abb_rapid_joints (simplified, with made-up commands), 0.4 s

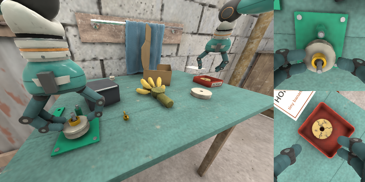R joints 78 90 -58 85 78 -74 156, 570 -534 104, 24 -24 -94, -73 -69 -1, 59, tips 0 -39 145, 12 38 147, -12 38 147. L joints 98 51 -78 123 -101 84 11, 382 75 38, 1 0 -100, 11 -99 0, 45, tips 0 34 130, 12 -28 130, -12 -27 130. Torso joints 396. Base. Head -15 26. Camera 186 -24 203, 87 -24 -43, -26 -97 0
T_ROB_R: MoveAbsJ [78.2,89.9,-57.7,85.0,77.5,-73.5,155.9], v10, fine, tool0;
T_ROB_R: g_MoveTo 59.3;
T_ROB_R: Set_thumb [0.0,-38.7,145.4];
T_ROB_R: Set_index [11.5,37.7,146.5];
T_ROB_R: Set_middle [-11.5,37.8,146.5];
T_ROB_L: MoveAbsJ [98.2,51.0,-77.8,123.4,-101.0,84.4,10.7], v10, fine, tool0;
T_ROB_L: g_MoveTo 44.6;
T_ROB_L: Set_thumb [0.0,34.5,129.6];
T_ROB_L: Set_index [11.5,-27.7,130.3];
T_ROB_L: Set_middle [-11.5,-26.8,130.1];
Set_torso [395.8];
Set_base [0.0,0.0,0.0];
Set_head [-15.1,25.7];

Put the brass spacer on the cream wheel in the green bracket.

T_ROB_R: g_MoveTo 60.0;
T_ROB_R: Set_thumb [0.0,-38.5,145.4];
T_ROB_R: Set_index [11.5,38.5,146.6];
T_ROB_R: Set_middle [-11.5,38.5,146.6];
T_ROB_L: g_MoveTo 40.3;
T_ROB_L: Set_thumb [0.0,31.1,130.3];
T_ROB_L: Set_index [11.5,-25.7,130.2];
T_ROB_L: Set_middle [-11.5,-25.0,130.1];
Set_base [-0.1,-0.1,0.0];
Set_head [-15.3,25.7];
